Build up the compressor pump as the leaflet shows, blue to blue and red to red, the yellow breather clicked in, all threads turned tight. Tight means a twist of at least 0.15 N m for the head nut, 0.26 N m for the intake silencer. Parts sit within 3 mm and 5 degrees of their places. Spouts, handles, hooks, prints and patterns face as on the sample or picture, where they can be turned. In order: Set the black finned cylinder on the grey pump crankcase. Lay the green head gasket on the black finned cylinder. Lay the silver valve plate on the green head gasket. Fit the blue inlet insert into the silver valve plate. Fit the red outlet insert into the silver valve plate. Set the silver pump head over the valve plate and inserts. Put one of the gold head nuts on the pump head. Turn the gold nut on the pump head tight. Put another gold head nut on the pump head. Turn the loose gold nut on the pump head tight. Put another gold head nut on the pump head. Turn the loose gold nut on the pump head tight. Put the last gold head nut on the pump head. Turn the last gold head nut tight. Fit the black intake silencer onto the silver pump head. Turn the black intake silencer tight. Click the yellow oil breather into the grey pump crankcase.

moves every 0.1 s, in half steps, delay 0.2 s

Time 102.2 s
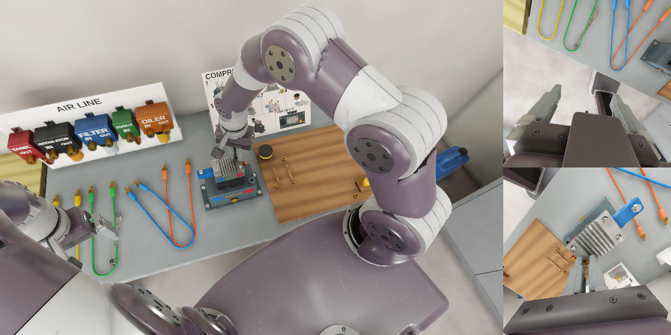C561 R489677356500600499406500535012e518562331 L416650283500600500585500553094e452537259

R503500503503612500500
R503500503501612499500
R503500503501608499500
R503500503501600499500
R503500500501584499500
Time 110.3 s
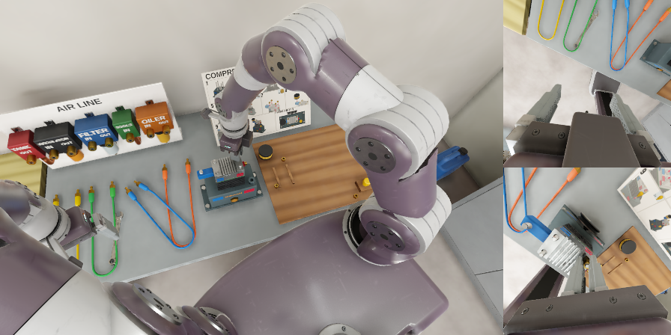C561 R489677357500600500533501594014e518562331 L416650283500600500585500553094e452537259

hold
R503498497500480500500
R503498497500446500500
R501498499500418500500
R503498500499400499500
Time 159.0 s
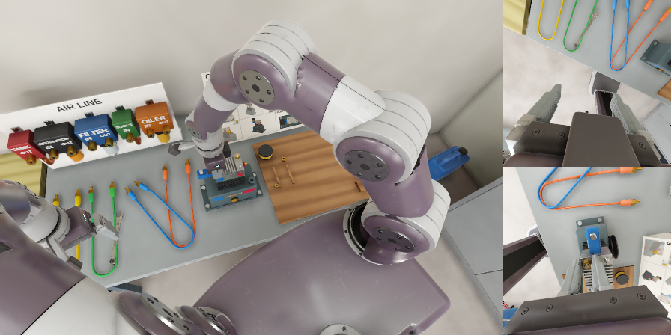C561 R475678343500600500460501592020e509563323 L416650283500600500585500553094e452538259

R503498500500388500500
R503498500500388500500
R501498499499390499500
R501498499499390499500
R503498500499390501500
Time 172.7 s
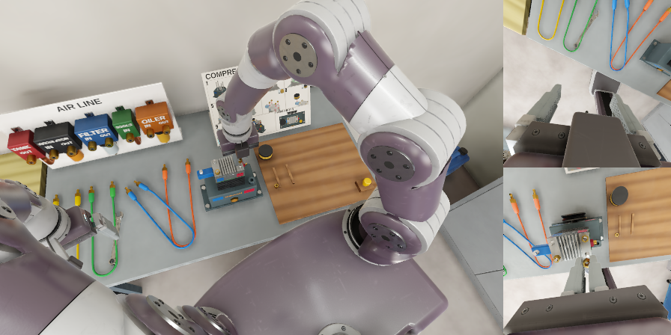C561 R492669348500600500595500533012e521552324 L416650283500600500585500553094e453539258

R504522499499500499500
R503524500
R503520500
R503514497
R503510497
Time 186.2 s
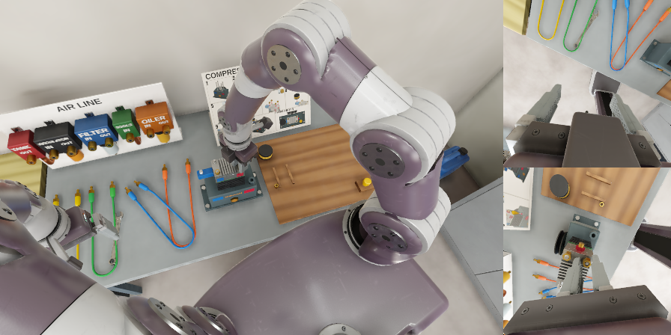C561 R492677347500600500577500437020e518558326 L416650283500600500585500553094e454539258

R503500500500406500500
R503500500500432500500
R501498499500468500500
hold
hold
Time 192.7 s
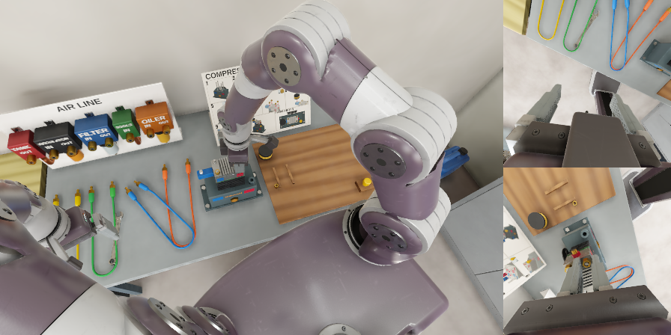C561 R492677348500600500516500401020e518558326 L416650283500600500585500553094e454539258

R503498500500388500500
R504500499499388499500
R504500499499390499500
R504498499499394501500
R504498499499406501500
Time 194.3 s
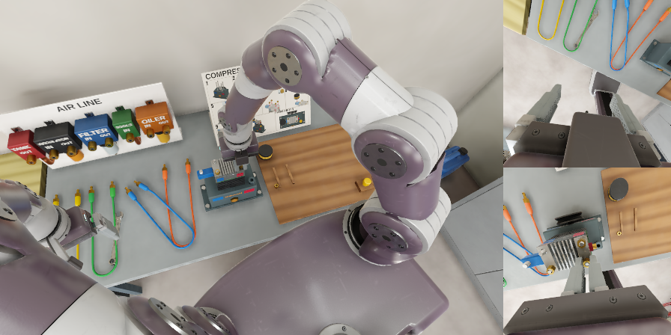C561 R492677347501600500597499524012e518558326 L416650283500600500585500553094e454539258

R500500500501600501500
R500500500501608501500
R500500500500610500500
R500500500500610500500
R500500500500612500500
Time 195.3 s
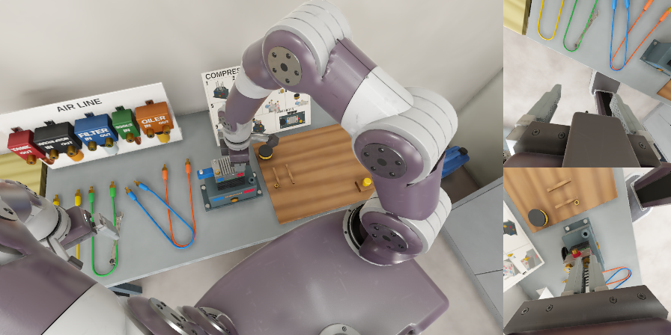C561 R492677348500600500501500400012e518559326 L416650283500600500585500553094e454539258

R503500500501610501500
R503500500503610500500
R503500500503612500500
R501500499501612499500
R501500499500610500500
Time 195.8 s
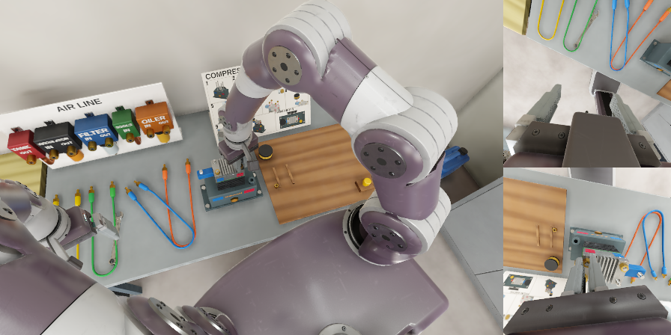C561 R492677348500600500414500449012e518559327 L416650283500600500585500553094e454539258

R501500499501610501500
R501500499503610500500
R501500499503610500500
R501500499501612501500
R501500499501612501500
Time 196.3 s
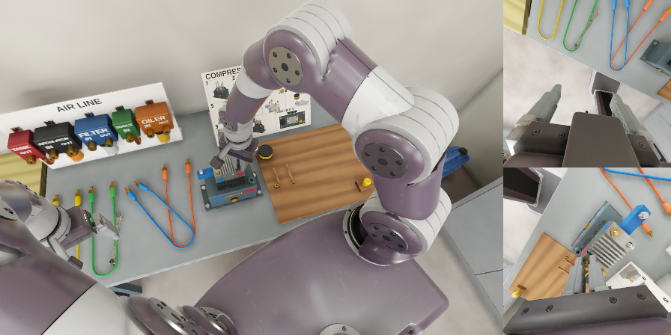C561 R492677348500600500413500549012e519559326 L416649283500600500585500553094e454539258

R501500499503610500500
R501500499503604500500
R500500497503596500500
R501500499501568501500
R501500499500530500500
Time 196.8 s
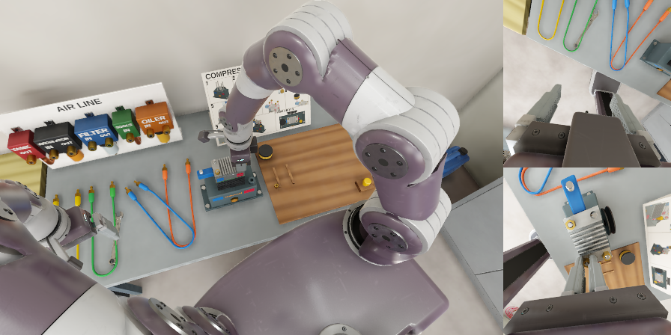C561 R493677348500600500497500600012e519559326 L416650283500600500585500553094e454539258

R501500499500508500500
hold
hold
R501500499500498500510
R501500499500500500508
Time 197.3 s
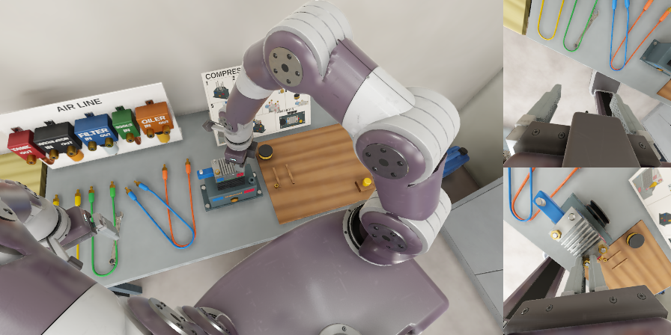C561 R493677348500600500529500596012e519559326 L416650283500600500585500553094e454539258

hold
hold
R503498500500480500500
R503498500500446500500
R503498500500418500500
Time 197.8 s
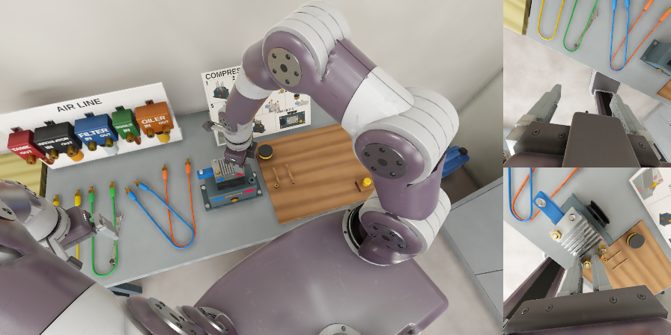C561 R492677348500600500527500596020e519559326 L416650283500600500585500553094e454539258

R501498499500400500500
R500498500499390501500
R501498501499390501500
R501500501500390500500
R501500499500388500500
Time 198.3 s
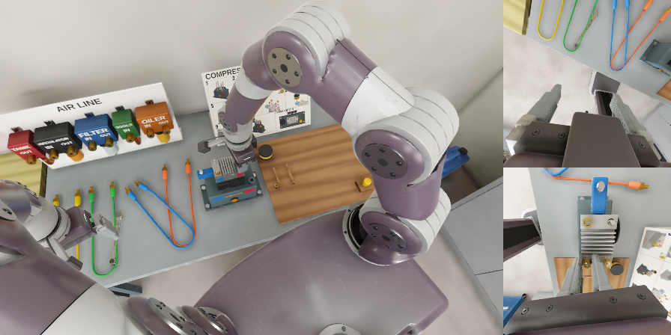C561 R492677348500600500445500584020e518559326 L416650283500600500585500553094e454539258

R501498499500388500500
R500498500499390501500
R500498500499390501500
R501498499500390500500
R501498499500390500500
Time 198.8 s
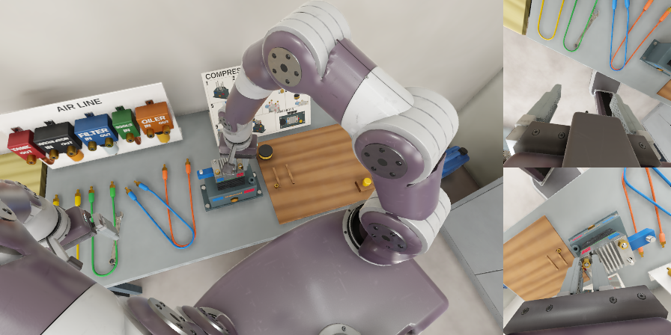C561 R492677348500600500400500495020e518559326 L416650283500600500585500553094e454539258

R501500499500390500500
R501500499500388500500
R501498499500390500500
R503498497500390500500
R503498497500388500500
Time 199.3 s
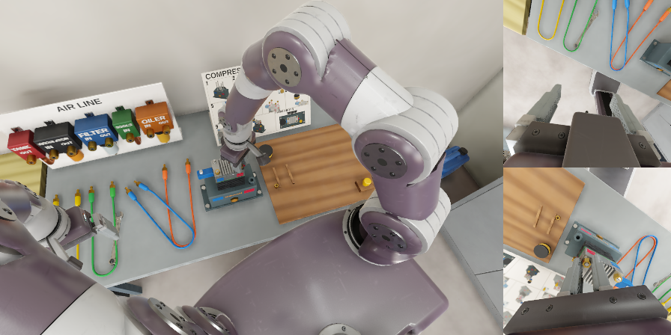C561 R492677348500600500455500411020e518559326 L416650283500600500585500553094e454539258

R503498497500388500500
R503498497500390500500
R503498497500390500500
R503498497500388500500
R503500497500390500500
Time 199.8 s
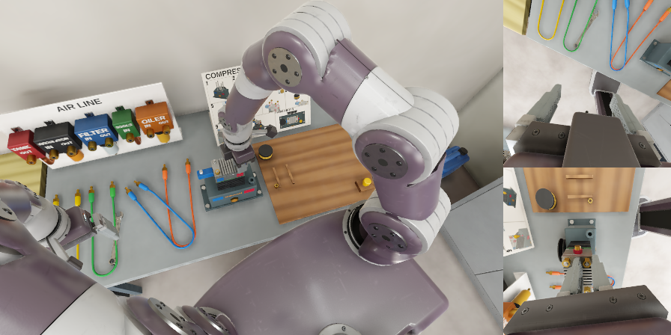C561 R492677348500600500554500416020e518559326 L416650283500600500585500553094e454539258

R504500499500390500500
R503498500500394500500
R503498500500406500500
R504498499500432500500
R504498499500468500500
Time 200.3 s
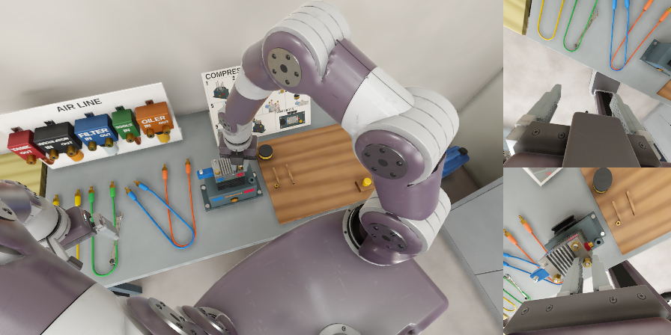C561 R492677347500600500600500502020e518559326 L416650283500600500585500553094e454539258

hold
hold
R501500499500502500480
hold
R501498499500500500500
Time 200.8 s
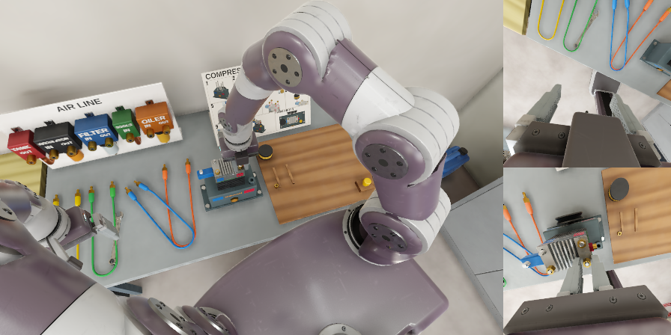C561 R492677347500600500597500524020e518559326 L416650283500600500585500553094e454539258

hold
R501498499500518500500
R500498500500552500500
R500498500500582500500
R500498500501600501500
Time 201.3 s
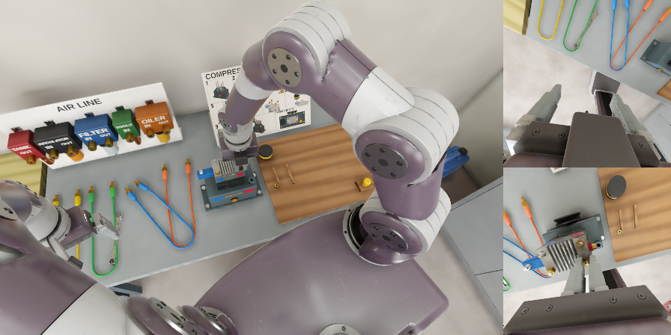C561 R492677347500600500599500513012e518559326 L416650283500600500585500553094e454539258

R500498500501610501500
R500498500500610500500
R500498500501610499500
R500498500501612499500
R500498500501612499500e493496504 Le500502500
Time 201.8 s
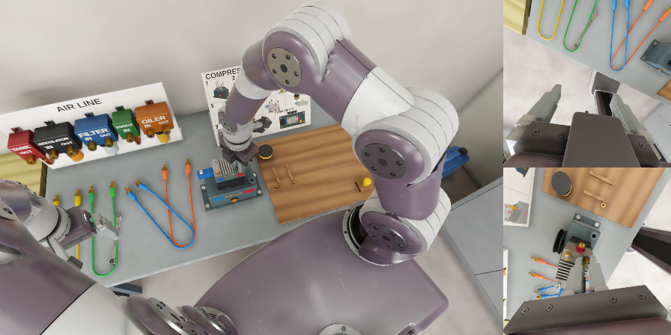C561 R492677348500600499567500426012e518559326 L416650283500600500585500553094e454539258

R500498500501612499500
R501498501501610499500
R503498500503610500500
R503498500503610500500
R503498500500610500500
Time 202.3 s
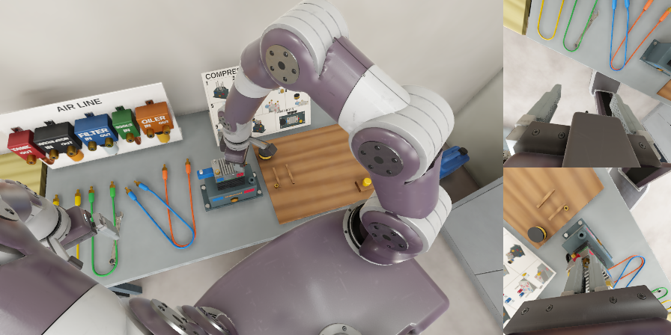C561 R492677348500600499469499405012e518559327 L416650283500600500585500553094e454539258

R503498500500612500500
R501498499501610499500
R501498499501612499500
R501498499503612500500
R501498499503610500500
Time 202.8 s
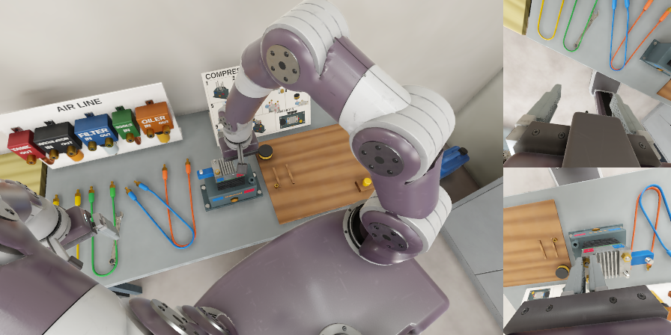C561 R492677348500600500402500479012e518559327 L416649283499600500585500553094e454539258

R503498497501610501500
R503498497501610501500
R503498497501610499500
R501498499501612499500
R500498497503612500500
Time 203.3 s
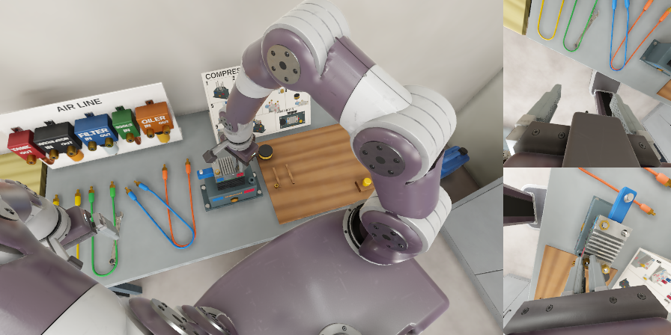C561 R493678348500600500432500574012e518558327 L416650283500600500585500553094e454539258

R500498497503606500500
R500498497501594501500
R500498497501568501500
R501498499501532501500
hold
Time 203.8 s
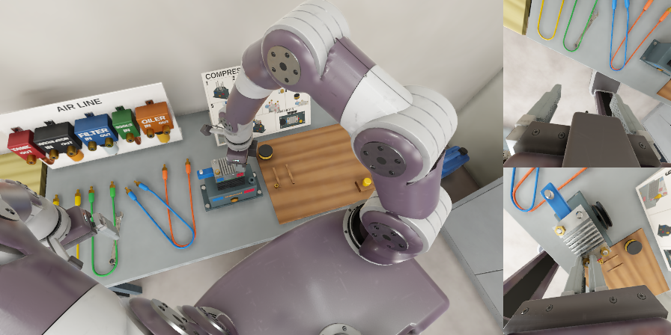C561 R493678348500600500521500598012e518559327 L416650283500600500585500553094e454539258

hold
hold
R500498500500500500510
R500498500500500500508
R501500499
hold
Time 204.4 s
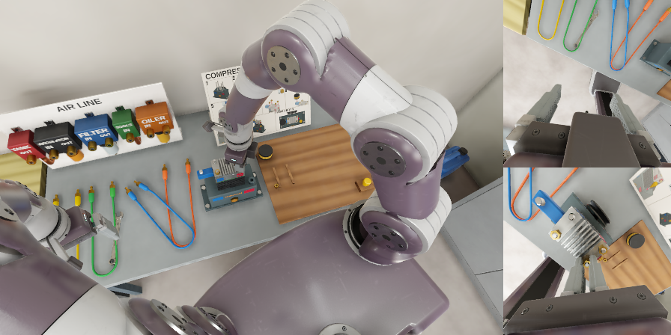C561 R492677348500600500528500596023e518559327 L416650283500600500585500553094e454539258

R504498499501480501500
R503498500501446501500
R503498500500418500500
R501498499500400500500
R500498500500392500500
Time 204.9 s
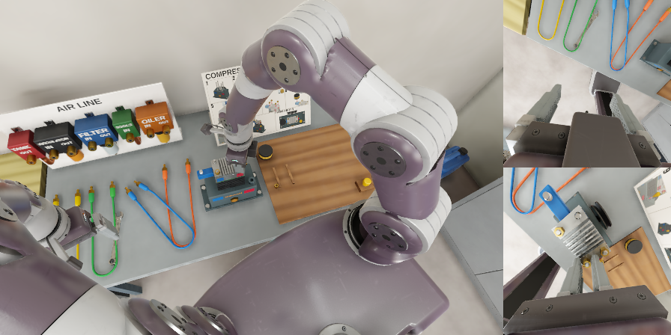C561 R493678348500600500510500599020e518559327 L416650283500600500585500553094e454539258

R501498501500390500500
R501498501499390499500
R501498499499390499500
R501498499499388501500
R501498499499388501500
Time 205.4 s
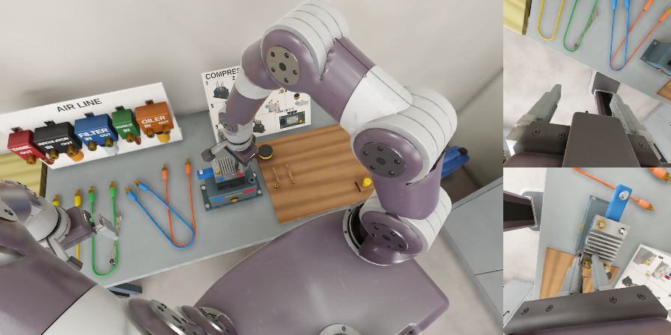C561 R492677348500600500422500563020e518559327 L416650283500600500585500553094e454539258

R501500499500388500500
R500500500500388500500
R501498499500390500500
R501498499500390500500
R501498499499390499500
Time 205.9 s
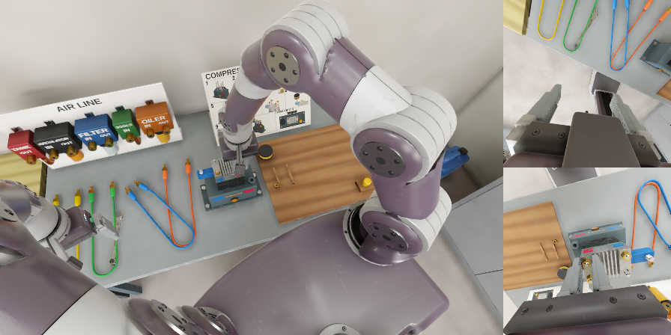C561 R492678348500600500407500463020e518559327 L416650283500600500585500553094e454539258

R501498499499390499500
R501498496500390500500
R503498497500388500500
R503498497500388500500
R503498497499390501500
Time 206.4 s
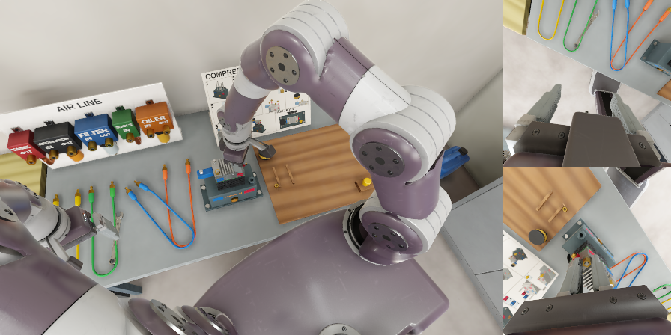C561 R492677348500600500484500401020e518559327 L416650283500600500585500553094e454539258

R503498497499390501500
R504498499500390500500
R504498499500388500500
R501498499500388500500
R503498500500394500500
